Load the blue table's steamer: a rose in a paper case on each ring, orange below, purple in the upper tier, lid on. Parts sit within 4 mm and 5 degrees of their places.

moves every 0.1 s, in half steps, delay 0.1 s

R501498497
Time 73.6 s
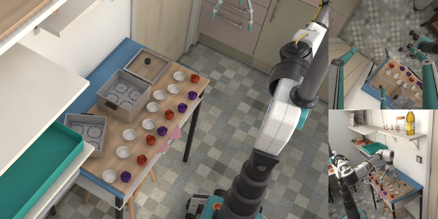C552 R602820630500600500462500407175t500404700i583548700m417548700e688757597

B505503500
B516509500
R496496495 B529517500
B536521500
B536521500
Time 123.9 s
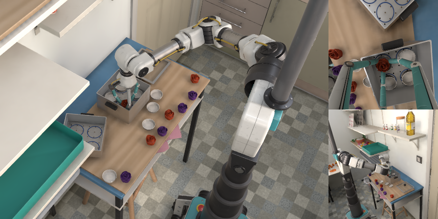C552 R489886554500600500475500597037t500475699i522512699m478512699e573809592

hold
Rt500501500i498499500m503499500
Rt500501500i500500501m500500501
Rt500499500i501500500m499500500
Rt500498500i501501500m498501500
Rt500497500i502501499m498501499
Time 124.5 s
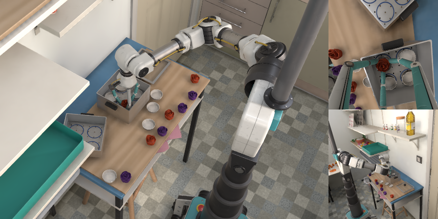C552 R489886554500600500475500597039t500475699i523513700m477513700e573809592

hold
Rt500498500
Ri501501500
R501492497t500499500
R501480497
R504460494500498500500
R508436488500490500500e496470512
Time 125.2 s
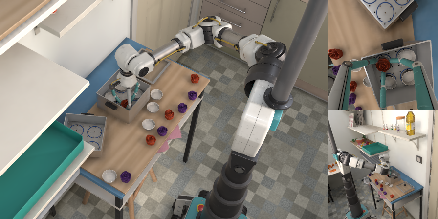C552 R489885554500600500475500597045t500471700i525515699m475514699e573809592

R518418474500480500500e497462516
R532408454500470500500m500501500
R549418432499462498500
R562438415501460497500
R571472405501458497500
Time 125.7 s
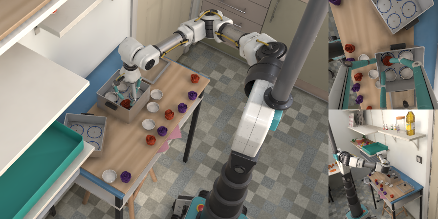C552 R494870547499600500461500592045t500471700i525515699m475515699e573802595

R570510403500458500500
R569544405499458498500
R565570411499458498500
R559584420499456498500e504542483
R555590426500458500500
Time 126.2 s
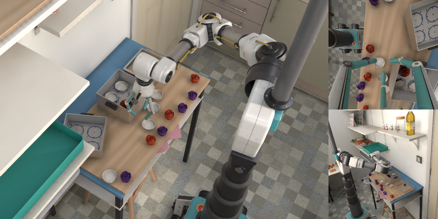C552 R508873528500600500435500576045t500471700i525515699m475515699e572807593

R547580437500464500500
R538564449500472500500
R523542466498480501500
R514522480
hold
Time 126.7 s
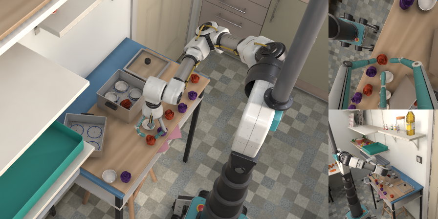C552 R517888516500600500419500558045t500471700i525515699m475515699e572815588

hold
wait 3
R500498500
hold
hold
hold
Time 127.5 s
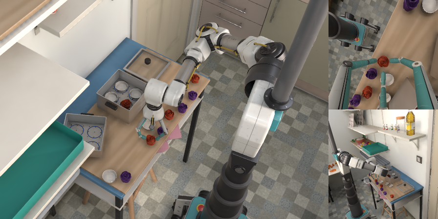C552 R517889516500600500418500557045t500471700i525515699m475515699e573815588

R499508498t500497500i503501500m497501500
R499520498i503502500
R501532497502500499500t500497500
R501536497
R501532497
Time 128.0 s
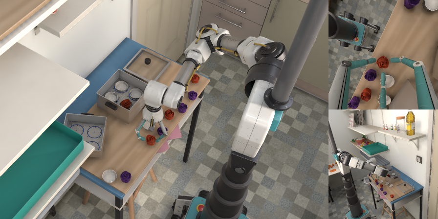C552 R517893516500600500418500557051t500468700i528516699m473516699e573816588

R501524497
R501514497
hold
hold
hold
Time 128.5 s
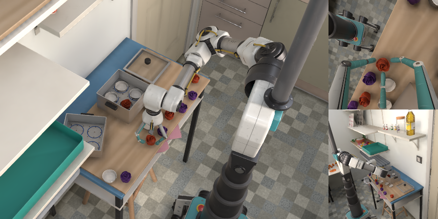C552 R517897516500600500418500557052t500467700i528516699m472516699e574819587

hold
Rt500505500i496497500m504498500
hold
Rt500505500
Rt500505500i496498500m503498500
Rt500505500i496498500m503498500
Rt500501500m504498500
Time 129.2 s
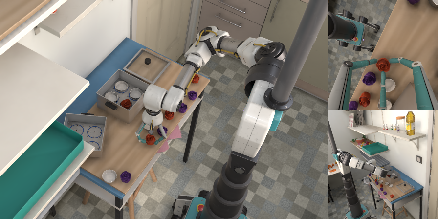C552 R517897516500600500418500557041t500473700i524513699m476514699e574819587

Rt500503499i496498499m504498499
Rt500504499i495497499m505497499
R501492497
R501482497t500504499
R498462505500494500500
R493442520500484500500
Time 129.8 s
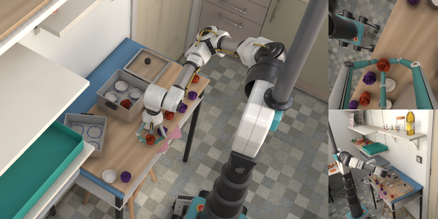C552 R517897516500600500418500557039t500475700i522513700m477513699e574818587

R488422541500472500500e503440537
R480410561500464500500e511426547
R477404575500458500500e517418549
R474402583500456500500
R474404585500456500500
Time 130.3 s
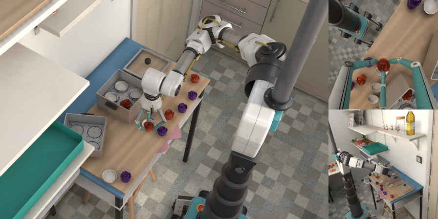C552 R514882525500600500408500540038t500475699i522513700m477513699e575807594

R474410583500458500500
R474428578500462500500
R476456573502466499500
R476484578502468499500
R471506592502466499500
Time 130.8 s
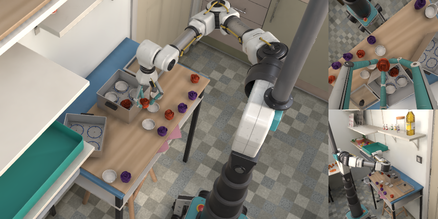C552 R508865543500600500401500511038t500475699i522513700m478513699e579794601

R467518604500462500500
R465522612500458500500
R469522599500462500500
R475516576501470502500
R484510549503480501500
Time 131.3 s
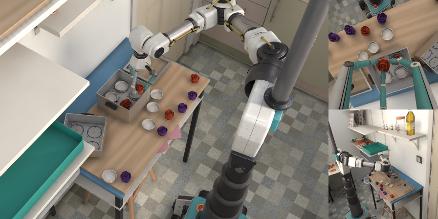C552 R501869566500600499402500482038t500475699i522513700m478513699e585792603

R492504524
R497500510
hold
hold
hold
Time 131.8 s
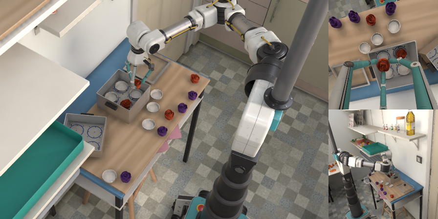C552 R500870571500600500403500476037t500476699i522513700m478513699e585792604

R501510497
R501526497e502504499
R501548497
R499562498
R501562497
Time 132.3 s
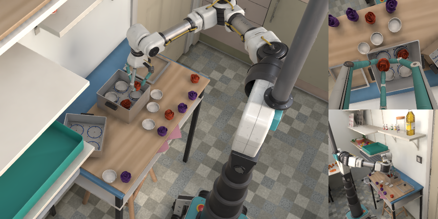C552 R499876571500600500403500476037t500476699i522513700m478513699e585792603

R501554497
R501536497
R501526497
R501514497
hold
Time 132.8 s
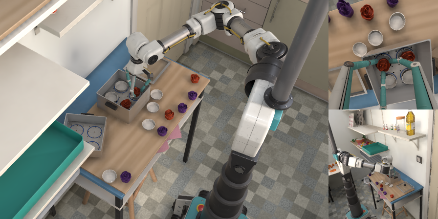C552 R499886571500600500403500476037t500476699i522513700m478513699e584797602

hold
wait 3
Rt500501500i498499499m502499499
Rt500499500i500500501m500500501
Ri501501500m499501500
Rt500498500i502501500m498501500
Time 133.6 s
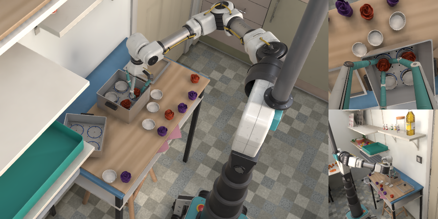C552 R499886571500600500403500476039t500475699i522513700m477513700e584797602

Rt500498500
Rt500498500i502501500m498501500
Rt500498500
hold
R501492497t500499500
R501480497
R505460496500496500500
R510436492500490500500
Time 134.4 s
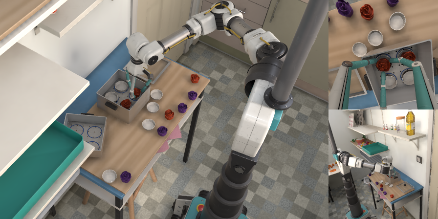C552 R499885571500600500403500476045t500471699i525514700m475515700e585797602

R524416484500480500500
R544406475500470500500
R567416462500464500500
R581438454499462498500e553468523
R590474449499462498500e556478519
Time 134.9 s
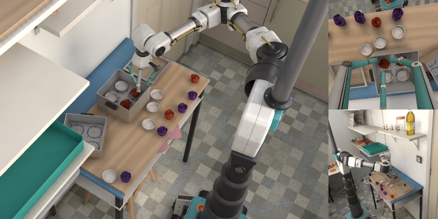C552 R506870567499600500408499462045t500471699i525514700m475515700e589791605

R590512451499462498500
R590546449499462498500
R589570452499460498500
R584582451500458500500
R579588455500458500500
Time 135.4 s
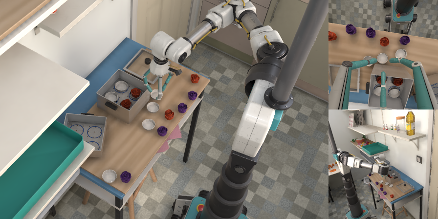C552 R524873558500600500422500438045t500471699i525514700m475515700e600790608

R567580462500464500500
R551564470499472498500
R533542481500482500500
hold
R508506493500496500500
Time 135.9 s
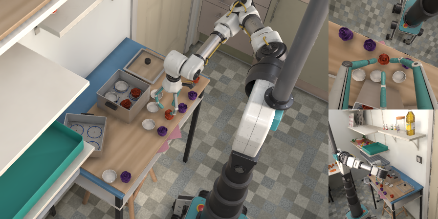C552 R537888551500600500439500421045t500471699i525514700m475515700e606797607

hold
hold
hold
R501508497t500497500i503501500m498501500
R499520498t500496500i503502500m497502500
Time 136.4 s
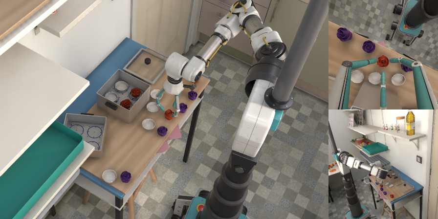C552 R538889550500600500440500420045t500471699i525514700m475515700e606797607

R499532498t500497500
R499536498
R501532497
R501524497
R502516499
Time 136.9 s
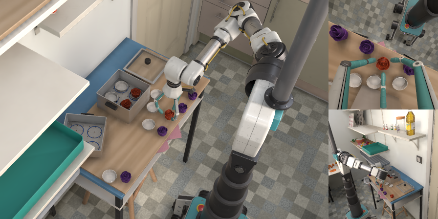C552 R537896550500600500440500420052t500467699i528516700m472516700e606800606

hold
hold
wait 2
Rt500505500i495497500m504497500
hold
Rt500505500i495497500m504497500
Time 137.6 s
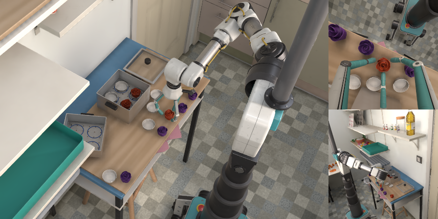C552 R538898550500600500440500420050t500468699i527516700m472516700e606801605

Rt500505500i495497500m505498500
Rt500505500i495497500m505498500
Rt500500499i499499500m501500500
Rt500504499i494496498m505496498
hold
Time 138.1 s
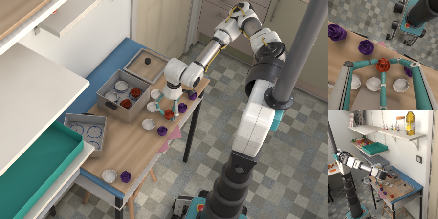C552 R538898550500600500440500420040t500473699i522513700m477513700e606801606

R501490497
R500478496i494497498
R492458501500494500500e501476508
R476440511500482500500e493464511
R455422523500470500500
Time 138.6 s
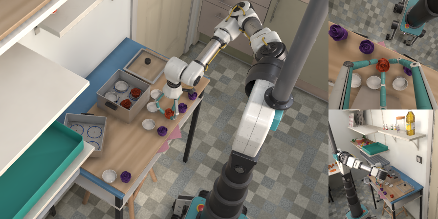C552 R537895550500600500441500419038t500474700i521512700m477512699e606799606

R436410535500462500500
R423402540500458500500
R416400544500454500500
R414404543500454500500
R416410543500456500500
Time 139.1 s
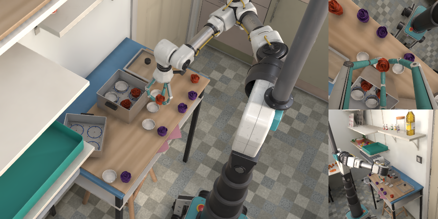C552 R524877558500600500464500407038t500474700i521512699m477512699e600790608

R420430543500460500500
R423456540500466500500
R420486543502466499500e451488489
R405506549503462501500
R395516555503458501500
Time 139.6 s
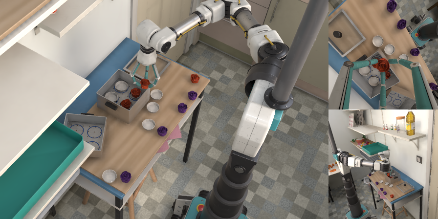C552 R507865567501600499491499400037t500474700i521512699m477512699e589785606

R390522559501458502500
R402522552501462502500
R424516542501470502500
R452510525501480502500
R475502514501488502500
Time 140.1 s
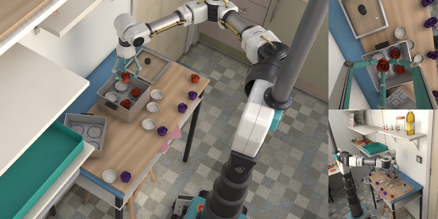C552 R486870579501600499519499402037t500474699i521512699m478512699e575787600

R489500504
hold
R499498498503500501500
Rt500504499i496497499m505498499
hold
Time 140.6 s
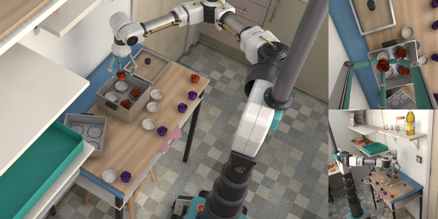C552 R482870581500600499524499403037t500475699i521512699m478512699e572787599

hold
hold
hold
R503496497
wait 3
R502510495
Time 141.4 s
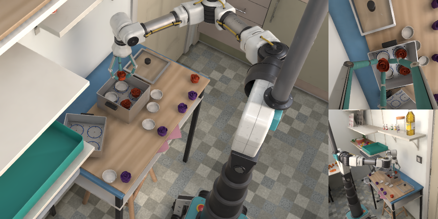C552 R483870581500600500524500403037t500475699i521512699m478513699e572787599

R503524497i496499499m505496499
R503548497
R503562497e495522493
R503562497
R501550497
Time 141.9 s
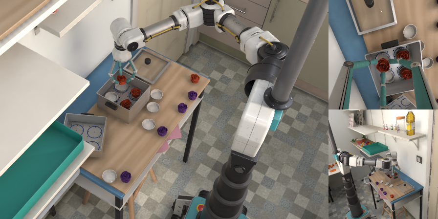C552 R483879580500600500524500403037t500475699i521513699m478512699e572790598

R501538497
R501526497
hold
R501504497
Ri495496499
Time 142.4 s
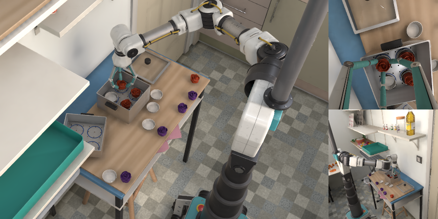C552 R483886580500600500524500403037t500475699i521513699m478512699e571793597

hold
hold
Rt500503499i496498499m504498499
Rt500501500i499499500m501499500
Rt500499500i500501500m499500500
Rt500498500i501501500m499501500
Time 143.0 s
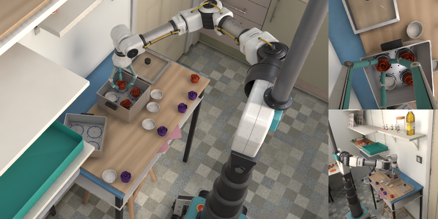C552 R483886580500600500524500403037t500475699i521513700m478512700e571793597

Rt500498500i502501500m498501500
Rt500497500i503501500m498501500
Rt500498500m498501500
hold
R501496497
R501484497m500501500
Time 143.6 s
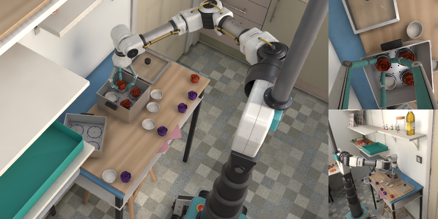C552 R483886580500600500524500403045t500471699i525514700m475514700e571793597

R501468497
R506438498500498500500
R511414500
R531406508500496500500
R554414512500494500500
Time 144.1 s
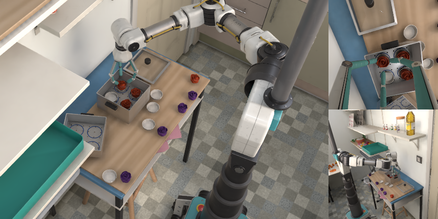C552 R485874581500600500525500403045t500471699i525514700m475515700e574788600

R583434522500494500500
R609458527499492498500e604470542
R626478534499492498500
R634490537499492498500
R638498538499492498500
